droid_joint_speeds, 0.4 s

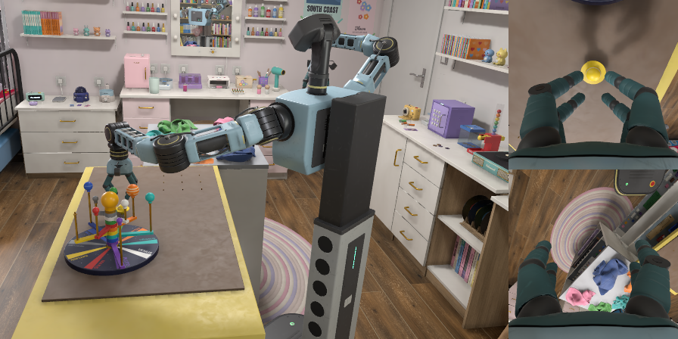R joints 15 130 -8 102 -51 91 94, 354 -442 371, 0 0 -100, 0 100 0, 112, tips 19 -66 131, 19 66 131, -19 66 131, -19 -66 131. L joints 57 61 -58 74 -105 89 60, 508 450 85, 0 0 -100, 63 78 0, 28, tips 18 23 130, 19 -21 130, -19 -20 130, -19 21 130. Torso joints 723. Base. Camera -796 1267 766, 61 -71 -36, -74 -67 5

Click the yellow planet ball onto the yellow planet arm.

[0.00, 0.00, 0.00, 0.00, 0.00, 0.00, 0.00, 0.00, 0.000, 0.000, 0.000, 0.000, 0.000, 0.000, 0.000, 0.000, 0.000, 0.000, 0.000, 0.000, -0.01, 0.00, 0.00, -0.01, 0.00, -0.02, -0.01, 0.76, 0.000, -0.004, 0.002, 0.000, 0.005, 0.001, 0.000, 0.005, 0.001, 0.000, -0.005, 0.001, 0.000, 0.000, 0.000, 0.000]
